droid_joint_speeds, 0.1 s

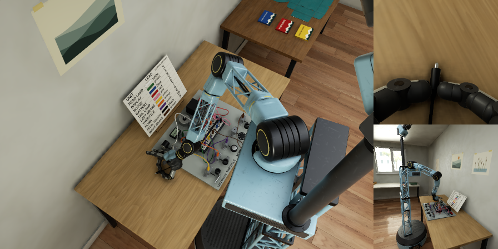R joints 54 104 26 103 -36 -27 8, 565 -16 10, 51 41 -76, 77 -61 19, 6, tips 0 -17 157, 30 122 158, 0 12 160, -30 124 157. Torso joints 941. Base. Camera 167 583 1657, 19 -49 -85, -93 -38 0

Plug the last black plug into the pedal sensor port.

[-0.01, -0.08, 0.00, 0.10, 0.05, -0.03, -0.01, 1.00, 0.000, 0.025, -0.016, 0.000, -0.020, 0.012, 0.000, -0.032, -0.029, 0.000, -0.020, 0.016, 0.002, 0.000, 0.000, 0.00]
